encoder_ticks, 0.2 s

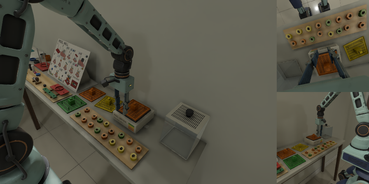R joints -7 18 -6 113 3 48 0, 460 14 932, 1 0 -100, 1 100 0, 39. Torso joints 313. Base. Camera 43 -376 1401, 69 49 -54, 62 -78 8
1967,2256,1978,3339,2077,2594,2051,39,313,0,0,2048

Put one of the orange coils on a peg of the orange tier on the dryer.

1963,2243,1981,3437,2077,2514,2054,39,313,0,0,2048
